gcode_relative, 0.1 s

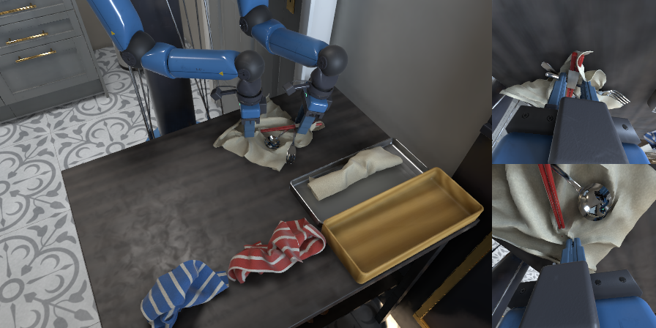R 410 79 23, 0 0 -100, 92 -38 0, 2. L 461 225 29, -10 -22 -97, 91 -42 0, 30. Base. Camera 1104 -284 790, -58 30 -76, 46 89 -1

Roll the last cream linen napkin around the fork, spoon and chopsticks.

T1 G91 G1 X0.0 Y0.0 Z0.0 A0.0 B0.0 C0.0 S3.9
T2 G91 G1 X0.0 Y0.0 Z0.0 A0.0 B0.0 C0.0 S22.7
